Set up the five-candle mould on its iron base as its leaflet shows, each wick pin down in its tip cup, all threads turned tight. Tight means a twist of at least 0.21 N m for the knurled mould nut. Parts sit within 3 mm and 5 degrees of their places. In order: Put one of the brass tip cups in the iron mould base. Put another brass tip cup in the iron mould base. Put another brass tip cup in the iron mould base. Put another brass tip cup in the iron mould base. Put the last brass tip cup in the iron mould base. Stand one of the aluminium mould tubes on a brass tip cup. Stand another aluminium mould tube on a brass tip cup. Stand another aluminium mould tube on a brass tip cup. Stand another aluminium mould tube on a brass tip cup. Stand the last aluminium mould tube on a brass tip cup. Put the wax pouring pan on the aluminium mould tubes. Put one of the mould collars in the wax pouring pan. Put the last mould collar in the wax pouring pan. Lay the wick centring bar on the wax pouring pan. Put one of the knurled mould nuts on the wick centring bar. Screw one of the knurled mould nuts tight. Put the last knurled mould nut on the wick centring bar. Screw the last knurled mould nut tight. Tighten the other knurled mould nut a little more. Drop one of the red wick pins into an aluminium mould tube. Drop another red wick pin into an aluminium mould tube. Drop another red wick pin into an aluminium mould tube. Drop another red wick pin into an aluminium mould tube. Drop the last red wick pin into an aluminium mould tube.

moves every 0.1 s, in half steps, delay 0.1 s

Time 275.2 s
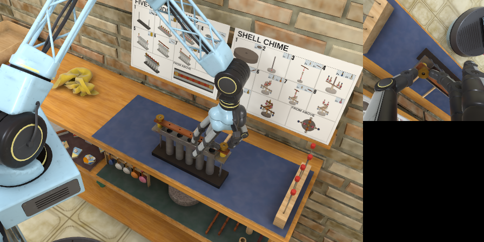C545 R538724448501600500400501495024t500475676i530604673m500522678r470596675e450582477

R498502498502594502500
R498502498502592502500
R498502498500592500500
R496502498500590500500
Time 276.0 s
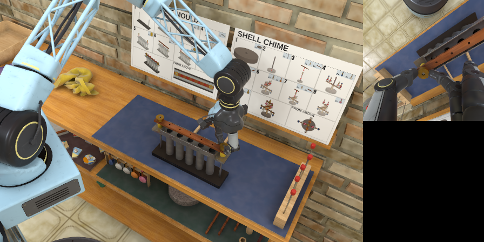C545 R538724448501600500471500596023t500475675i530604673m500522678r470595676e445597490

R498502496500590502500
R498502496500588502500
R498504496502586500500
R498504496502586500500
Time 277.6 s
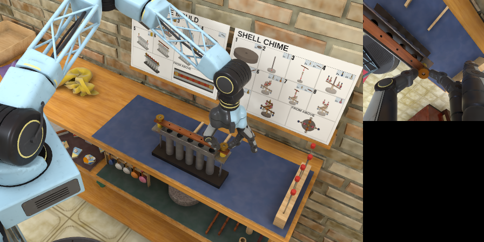C545 R538724448501600500599499514024t500476675i530605672m500523678r470595676e442614501

R498500496500470500500i500499500
R498500498500452500500t500499500m500501500
R498500498500432500500t500499500i500502499r500502499
R498500500498416500500t500495500i500506496m500504500r500504498
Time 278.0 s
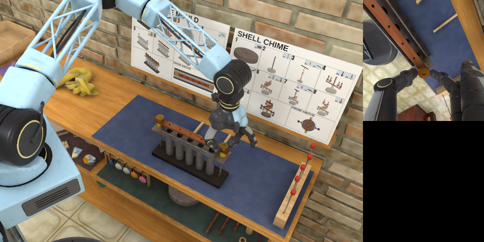C545 R538724448501600500592499540028t500474676i530600675m500525678r470595676e442612499

R498500500498410500500t500494500i500516490m500505500r500515492
R498500498498410498500t500495500i500512492r500517491
R498500498500412498500i500517488m500502500r500521487e517490487
R498500498500412500500i500509493r500516489
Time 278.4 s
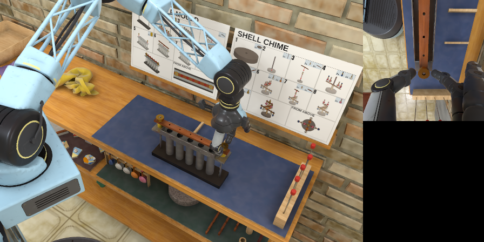C545 R538724448501600500550499587038t500469676i530611668m500530678r470610668e443606496

R498500500498412500500r500511491
R498500500498412498500i500505496r500506495
R498500500498412498500i500506495r500502498
R498498500500410500500i500505496r500505496
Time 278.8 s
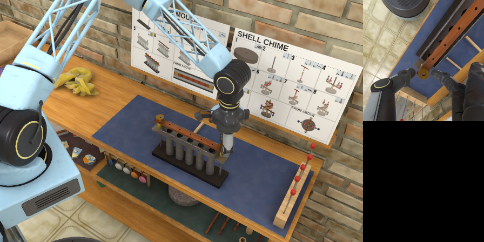C545 R538724448501600500489500599038t500468676i530617664m500530678r470621660e445600492

R500500498498410500500i500505496r500503497
R498500498498410500500i500505496
R498500500500410498500i500505496
R498500500500410498500
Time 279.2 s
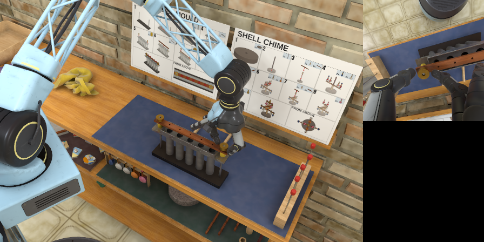C545 R538724448500600500431500572038t500468676i530622659m500530678r470624657e447593487

R498498498500408500500
R498498498498408500500i500502498
R500500500498408498500
R498500500500408498500
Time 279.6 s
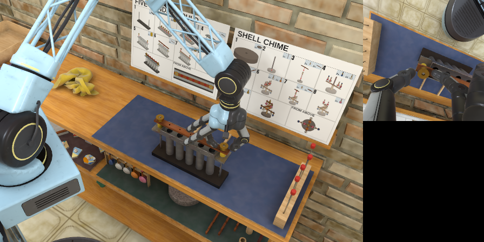C545 R538724448501600500401500514038t500468676i530623659m500530678r470625657e449585480

R496500500500406500500
R498498500498406500500
R498500500498404498500
R498500500500404498500
